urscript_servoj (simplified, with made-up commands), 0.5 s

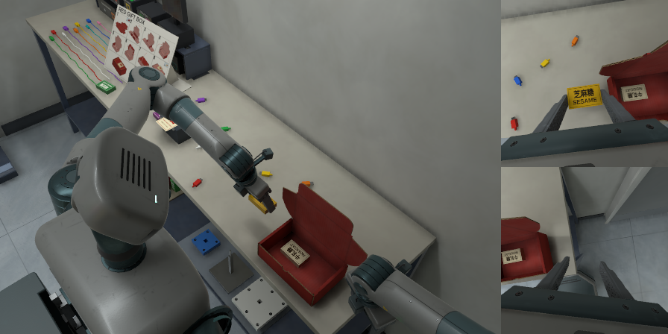R joints 99 54 -118 137 -114 72 -72, 473 -255 990, 21 0 -98, -34 -94 -7, 74. L joints 84 45 -106 129 -129 77 -90, 549 198 960, 38 0 -93, -1 -100 -1, 78. Torso joints 808. Base. Camera -39 -393 1988, 46 51 -73, 74 -67 1
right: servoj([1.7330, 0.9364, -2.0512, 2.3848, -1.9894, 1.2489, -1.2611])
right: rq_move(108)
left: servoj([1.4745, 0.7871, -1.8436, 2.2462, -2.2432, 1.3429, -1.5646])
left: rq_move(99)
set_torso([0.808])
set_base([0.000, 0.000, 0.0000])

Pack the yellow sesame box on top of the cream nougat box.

right: servoj([1.7313, 0.9362, -2.0519, 2.3851, -1.9923, 1.2483, -1.2598])
left: servoj([1.4241, 0.4230, -1.8087, 2.1721, -2.2370, 1.4971, -1.3153])
left: rq_move(110)
set_torso([0.809])
set_base([0.000, 0.000, 0.0003])
